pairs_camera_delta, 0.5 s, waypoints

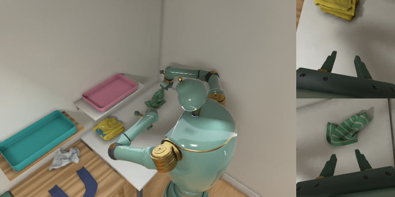R 128 -62 1791, -18 62 76, 66 -50 56, 51. L -42 206 1506, -30 50 81, 66 -50 56, 50. Base. Camera 2106, 1 -74 -67

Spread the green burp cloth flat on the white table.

R: position x=+3 y=+24 z=+49 rotation rx=-3.0 ry=+2.1 rz=-2.5 grip=-9 | L: position x=+0 y=+0 z=+0 | base forward=+0 left=+0 turn_left=+0.0
